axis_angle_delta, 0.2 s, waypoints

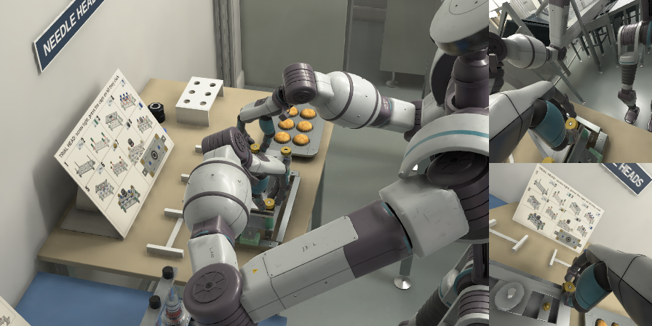R 578 -242 137, 1 -1 -100, 100 -8 1, 22, tips 21 37 153, 34 80 155, 8 78 154. L 470 -36 135, 0 0 -100, 49 87 0, 21, tips 22 -37 153, 34 -79 154, 9 -78 154. Base. Camera 41 1201 1349, 28 -72 -64, -94 -35 -3

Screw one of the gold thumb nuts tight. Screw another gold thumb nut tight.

right position: 0.1 -0.1 0.1; rotation: -0.02 -0.02 1.00 16.0; gripper: 2.2; thumb: 0.0 0.0 -0.1; index: 0.0 0.0 0.0; middle: 0.0 0.0 0.0
left position: -0.1 0.0 0.2; rotation: 0.00 0.00 1.00 16.0; gripper: 2.3; thumb: 0.0 0.1 0.0; index: 0.0 0.0 0.0; middle: 0.0 0.0 0.0
base: 0.0 0.0 0.0
